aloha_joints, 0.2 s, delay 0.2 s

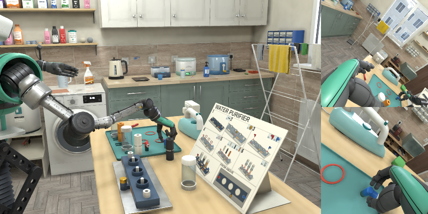R joints 29 37 -1 70 17 -66 28, 567 -526 52, 1 0 -100, 80 -60 1, 25, tips 15 27 124, 24 67 125, 6 67 126, -10 40 66, -22 39 60. L joints 29 39 -9 118 76 -58 67, 495 95 366, 1 -96 -27, -100 -4 8, 96, tips 15 12 123, 21 -106 124, 4 -106 125, -13 -107 122, -28 -104 102. Torso joints 336. Base. Camera -580 -1316 570, 79 56 -24, 58 -82 -2
[0.504, 0.678, -0.154, 2.067, 1.328, -1.014, 1.168, 1.00, 0.015, 0.012, 0.123, 0.021, -0.106, 0.124, 0.004, -0.106, 0.125, -0.013, -0.107, 0.122, -0.028, -0.104, 0.102, 0.511, 0.646, -0.019, 1.226, 0.298, -1.156, 0.491, 0.26, 0.015, 0.027, 0.124, 0.024, 0.067, 0.125, 0.006, 0.067, 0.126, -0.010, 0.040, 0.066, -0.022, 0.039, 0.060, 0.336, 0.000, 0.000, 0.000]

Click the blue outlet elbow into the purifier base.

[0.504, 0.678, -0.155, 2.067, 1.328, -1.014, 1.168, 1.00, 0.015, 0.012, 0.123, 0.021, -0.106, 0.124, 0.004, -0.106, 0.125, -0.013, -0.107, 0.122, -0.028, -0.104, 0.102, 0.509, 0.642, -0.021, 1.213, 0.294, -1.141, 0.492, 0.12, 0.015, 0.034, 0.124, 0.024, 0.061, 0.125, 0.006, 0.057, 0.126, -0.010, 0.041, 0.065, -0.021, 0.039, 0.060, 0.336, 0.000, 0.000, 0.001]
